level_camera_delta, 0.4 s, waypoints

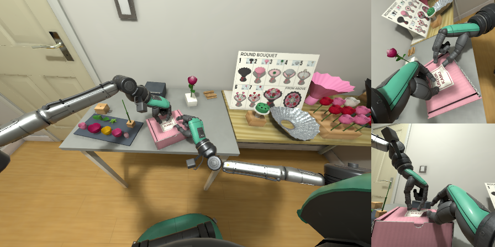R -17 399 361, -68 39 62, 7 -81 58, 6, tips 16 31 124, 15 61 126, 7 43 73, -10 40 64, -21 39 60. L -86 408 381, -1 100 -2, -87 -2 -50, 6, tips 15 -33 124, 15 -64 126, 6 -44 75, -10 -40 67, -21 -39 60. Base. Camera 489, 3 75 67, 100 -3 0

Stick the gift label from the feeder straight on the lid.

R502500500499500500498t499503500i500499500m500500501r500500502l500500500 L495511500499499502499t500500500i499500501m500500500r500500500l500500500 B500500500
